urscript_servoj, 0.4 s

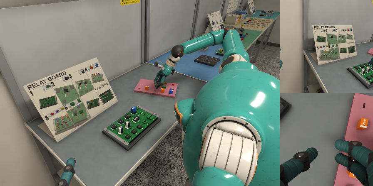R joints 50 101 -49 129 84 -51 111, 410 -326 109, 39 19 -90, 46 -89 1, 25, tips 0 -21 146, 12 20 147, -12 20 147. L joints 7 46 63 107 -65 86 -123, 349 479 326, 76 -64 -7, -64 -77 6, 126, tips 0 75 145, 12 -74 147, -12 -74 147. Torso joints 480. Base. Camera 61 555 664, 40 -74 -55, -88 -47 -1
servoj([0.8723, 1.7589, -0.8536, 2.2484, 1.4632, -0.8910, 1.9418]) # right
rq_move(205) # right
set_thumb([0.000, -0.021, 0.146]) # right
set_index([0.012, 0.020, 0.147]) # right
set_middle([-0.012, 0.020, 0.147]) # right
servoj([0.1153, 0.8078, 1.1033, 1.8608, -1.1400, 1.4984, -2.1521]) # left
rq_move(0) # left
set_thumb([0.000, 0.075, 0.145]) # left
set_index([0.012, -0.074, 0.147]) # left
set_middle([-0.012, -0.074, 0.147]) # left
set_torso([0.480])
set_base([0.000, 0.000, 0.0000])

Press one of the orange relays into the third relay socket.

servoj([0.7053, 1.9070, -0.9255, 2.2463, 1.2835, -0.6495, 2.2073]) # right
set_thumb([0.000, -0.022, 0.146]) # right
set_middle([-0.012, 0.021, 0.147]) # right
servoj([0.1152, 0.8085, 1.1024, 1.8609, -1.1410, 1.4980, -2.1517]) # left
